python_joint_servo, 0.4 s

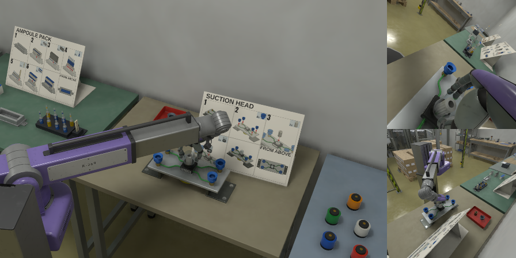R joints 62 89 217 28 -113 -128, 403 -503 126, 0 0 -100, 31 95 0, 47, tips 15 16 122, 24 78 123, 6 79 123, -8 32 78, -18 32 70. Torso joints 694. Camera -946 -579 1392, 77 4 -64, 7 -100 3
arm.servo_j([1.074, 1.547, 0.217, 0.496, -1.978, -2.230])
arm.gripper.move(0.047)
arm.move_thumb(0.015, 0.016, 0.122)
arm.move_index(0.024, 0.078, 0.123)
arm.move_middle(0.006, 0.079, 0.123)
arm.move_ring(-0.008, 0.032, 0.078)
arm.move_little(-0.018, 0.032, 0.070)
torso.move(0.694)

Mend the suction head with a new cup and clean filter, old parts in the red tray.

arm.gripper.move(0.025)
arm.move_thumb(0.016, 0.031, 0.119)
arm.move_index(0.023, 0.067, 0.122)
arm.move_middle(0.006, 0.069, 0.121)
arm.move_ring(-0.008, 0.031, 0.074)
arm.move_little(-0.018, 0.032, 0.068)
